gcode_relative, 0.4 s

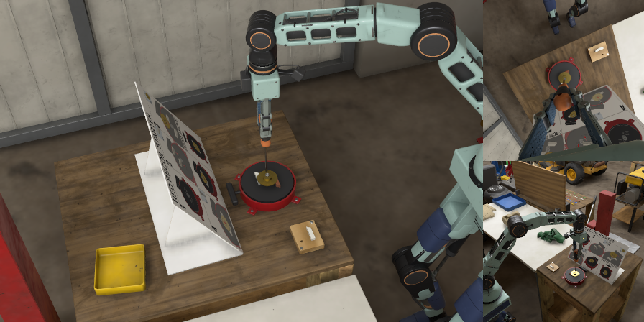R 571 -219 244, 0 0 -100, 12 99 0, 32. Base. Camera 886 922 1434, -14 -65 -75, -97 26 -4

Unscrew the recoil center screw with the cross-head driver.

G91 G1 X-5.3 Y-1.3 Z0.7 A0.0 B-0.1 C-50.1 S22.3
